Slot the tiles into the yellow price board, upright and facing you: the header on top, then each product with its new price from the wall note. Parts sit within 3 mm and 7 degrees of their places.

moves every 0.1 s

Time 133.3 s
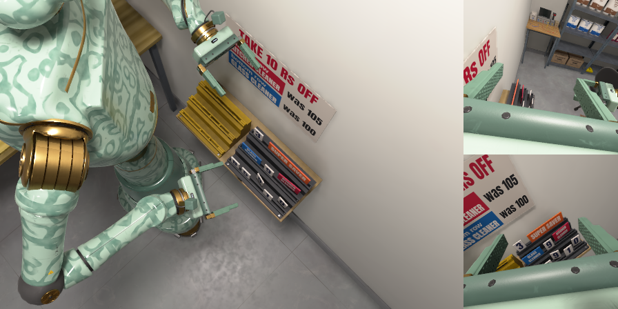C572 R499753310588529537533517407110e396715248 L507713368562529427425495434110e436721465

hold
B500498500
B500494502
B501489503
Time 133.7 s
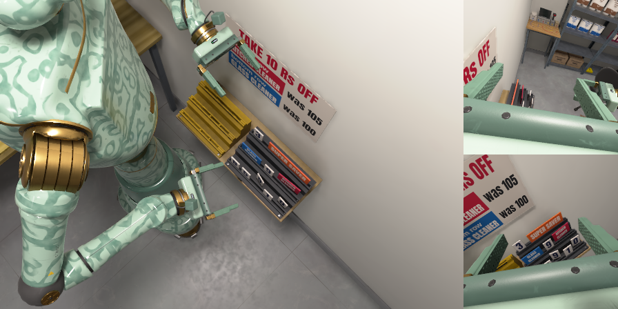C572 R499753309588529537533517407110e397715247 L507713368562529427425495434110e436721464

R500500498 B502483505
B502477506
B502471507
B502467508
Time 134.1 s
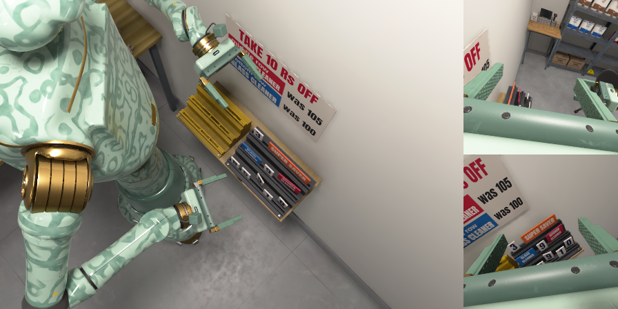C572 R502753300588529539535517408110e400715237 L509713358563529428426495433110e435721455

B503463510
B503459511
B504455512
B504453513
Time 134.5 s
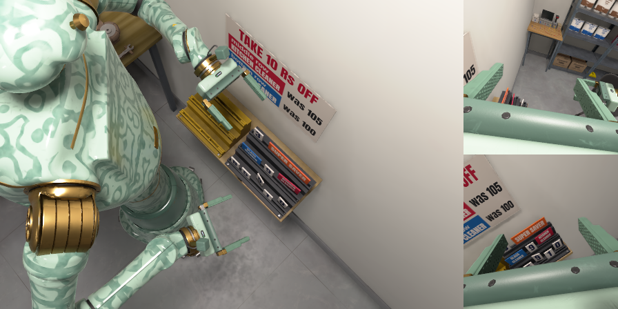C572 R506753287586529541538517409110e406715219 L511713346566529430428495430110e434721438

B504451513
B504450513
B504450513
B504450513
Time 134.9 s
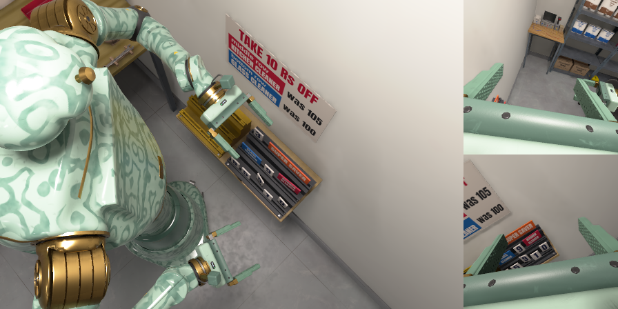C572 R512753267584529545542517411110e415715198 L515713326569529433431495427110e434721418

B504451513
B504452513
B503454512
B503457511
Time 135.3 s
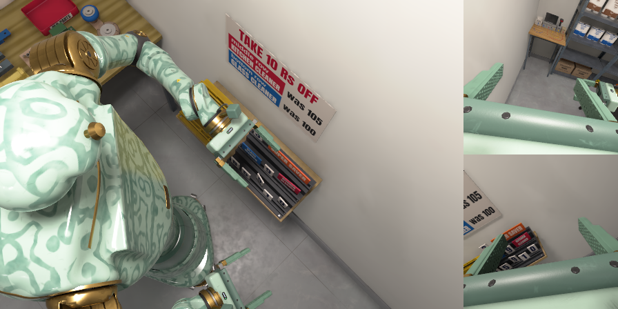C572 R519753251583529548545517412110e424715177 L519713309571529436434495425110e435721398

L499499501 B503461510
B503466509
B502470508
B502475507
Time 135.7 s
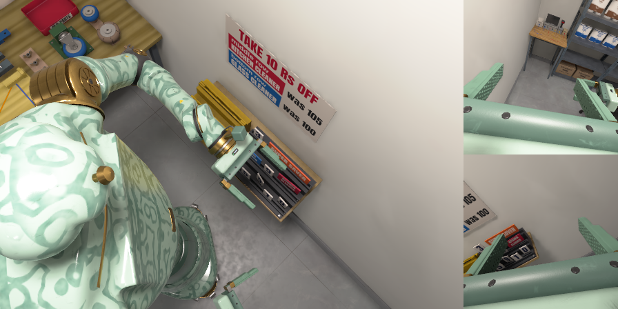C572 R523753240582529550547517414110e431715163 L522713299573529438436495423110e436721384

B502480506
B501486504
B500491502
hold
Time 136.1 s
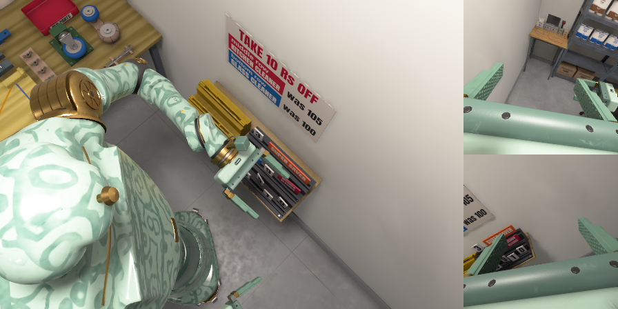C572 R526753235581529551548517414110e435715156 L524713293573529439437495422110e437721377

hold
hold
hold
hold
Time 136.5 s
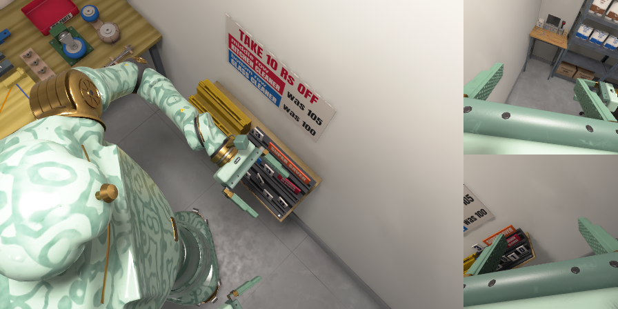C572 R525753235581529551548517414110e435715156 L524713294573529439437495422110e437721377

hold
R500502500 L500502500e503497506
R500507501e503506498 L499507501e509494513
R500514501e506512496 L499515500e511497517
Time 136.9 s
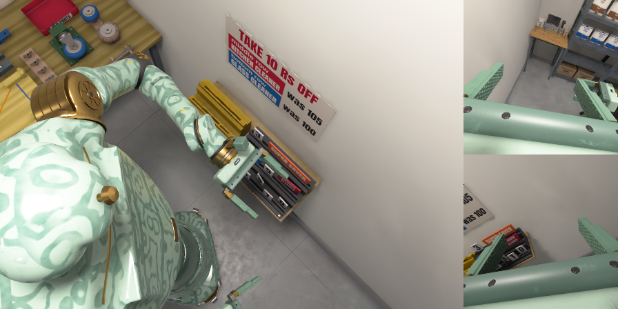C572 R525755235581529551548517414110e435716156 L523715294574529439437495422110e438720380

R500521500e505517497 L500521500e511502515
R500526499e502521500 L501526500e508506513
R499525499e501521501 L500525500e507508510
R499522500e502520499 L499522500e506511507
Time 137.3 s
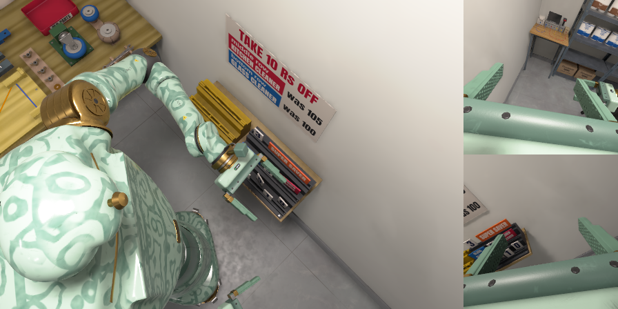C572 R525766235581529551548517414110e436725156 L524726294574529439437495422110e442722385

R500520500e503519498 L499520500e506512506
R500520500e504519498 L500520500e506513505
R500520500e504519497 L500520500e505514505
R500521500e504519498 L500521500e505514505
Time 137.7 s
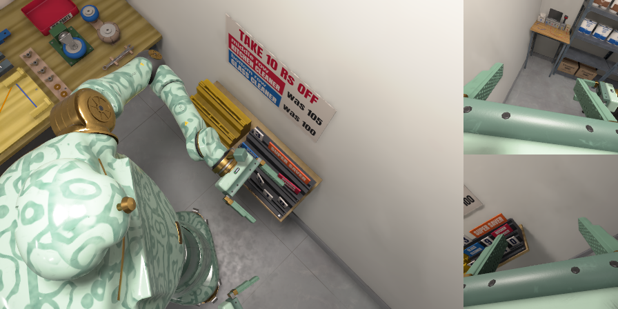C572 R525775235581529551548517414110e437733155 L524735294574529439437495422110e444728387

R500519500e503518498 L500519500e505514504
R500519500e503518498 L499519500e505513504
R500520500e504518498 L499520500e505513504
R500520500e504518497 L500520500e506512505
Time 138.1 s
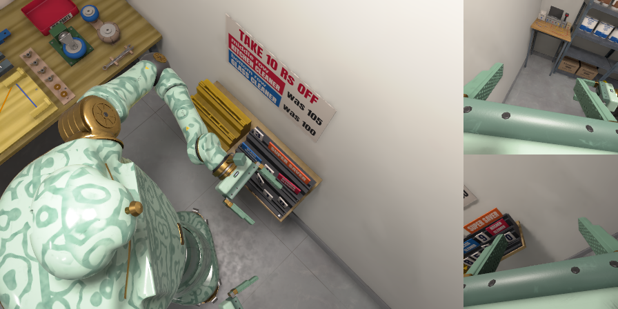C572 R525784235581529551548517414110e439741154 L524743294574529439437495422110e446734389

R499515500e507515494 L500515500e508510505
R499508500e508509493 L500508500e509505505
R500503500 Le506499503
hold
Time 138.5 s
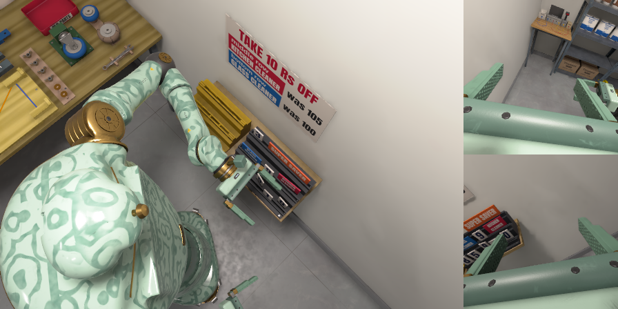C572 R525787235581529551548517414110e442745152 L524746294574529439437495422110e449736391

hold
L499501500
hold
L502503503501501501479
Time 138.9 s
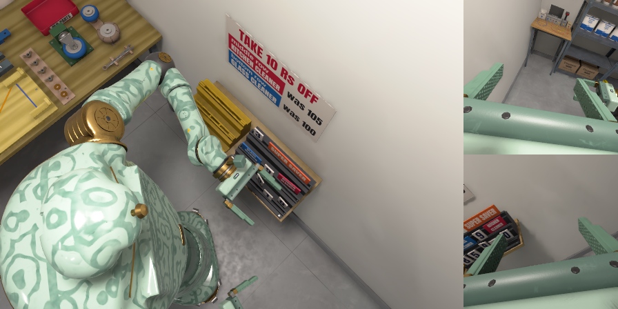C572 R525787235581529551548517414110e441745152 L524747294574529439437495422110e449736391

L506509510502501502500
L510515519504502503472
L514522526505503504500
L518527531506503505479
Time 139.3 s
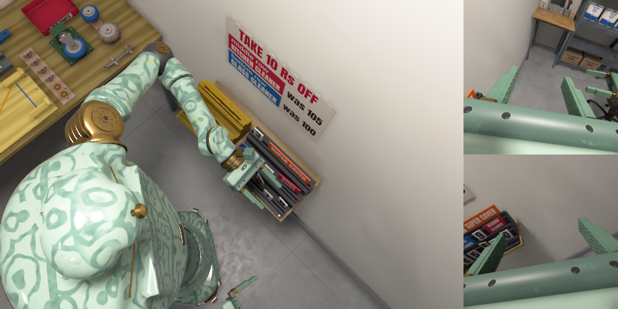C572 R525787235581529551548517414110e441745152 L529754303570537438435497424052e449729395

L521532535507503506500
L522534536508504507479
L522535537508504507500
L521535536508503507496
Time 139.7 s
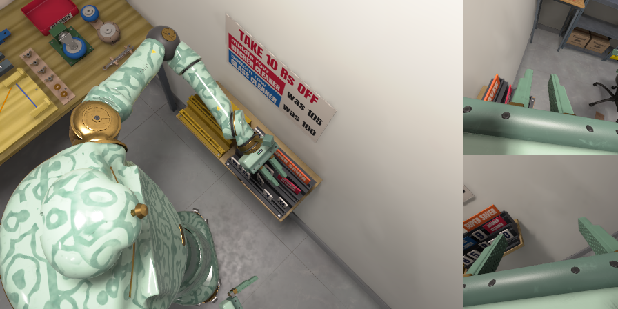C572 R525787235581529551548517414110e441745152 L538769318562549439431498428021e455716398

L521537535508503507500
L520537534509503506500
L519535532509503506500e538472478
L515531526507503505500e530488479
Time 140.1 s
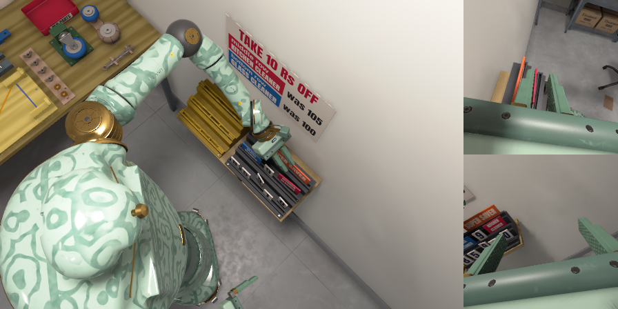C572 R525787235581529551548517414110e441745152 L546782331556560442428500430021e471701392

L511524519e516504487
L506516512e506509494
R499499500 L502508505e501504498
Le501501499
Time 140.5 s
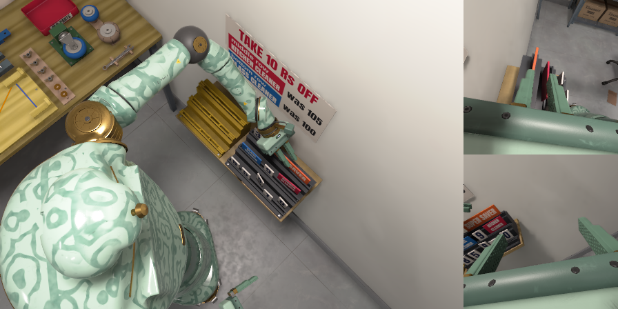C572 R525787235581529551548517414110e442745152 L550790337553563443427500432021e475703388

hold
hold
L502505504500500501500
L503510507e502509497
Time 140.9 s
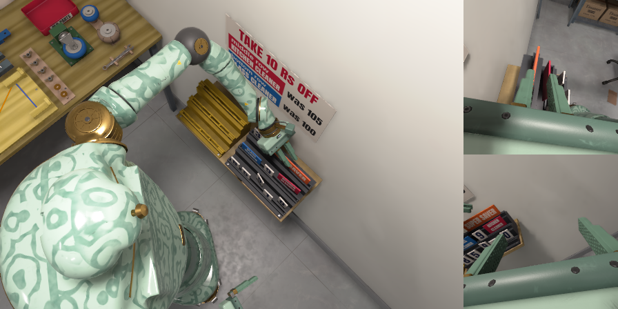C572 R525787235581529551548517414110e442745152 L550791337553563443427500432021e476703387

L503515506e499516498
L502518504500499500500e499517497
L501519502
L500519500
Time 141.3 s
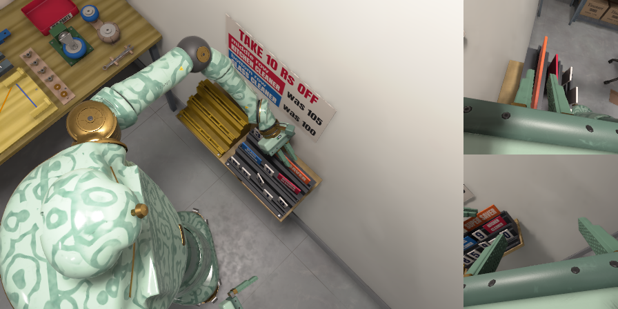C572 R525787235581529551548517414110e441745152 L551799339553563444428500431021e476710386

L499516500
L499511500
L500506500
L500502500
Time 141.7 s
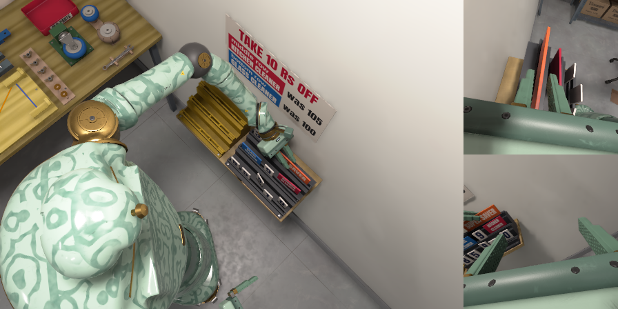C572 R525787235581529551548517414110e441745152 L551803339553563444428500431021e476714384

hold
L500499500500500500479
hold
hold
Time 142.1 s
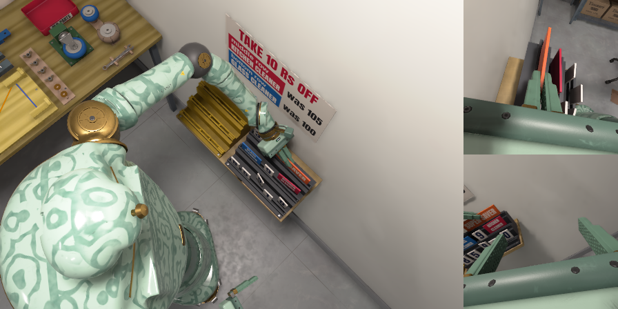C572 R525787235581529551548517414110e441745152 L551803339553563444428500431004e476714384

L499500500
L499499500
L499491500
L500482500
L499471500
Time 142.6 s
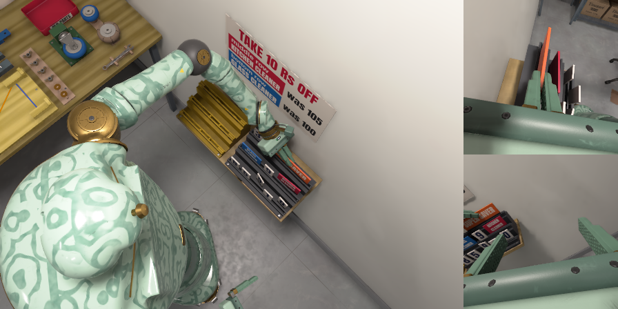C572 R525787235581529551548517414110e441745152 L551800339553563444428500431004e476711385

L498464502
L493463508
L486467515
L476474525
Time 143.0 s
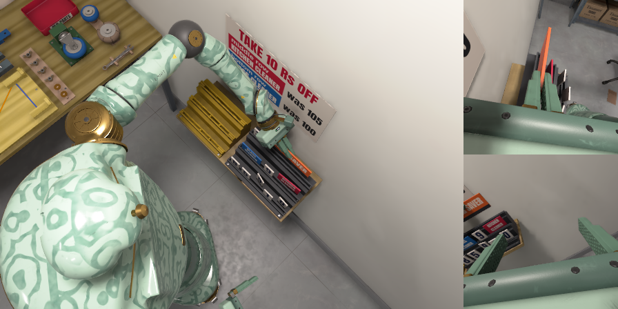C572 R525787235581529551548517414110e441745152 L548785342554563444428500431004e471699391

L469482533e466483523
L464491538e459493524
L462497540e454501523
L461500540e452504520
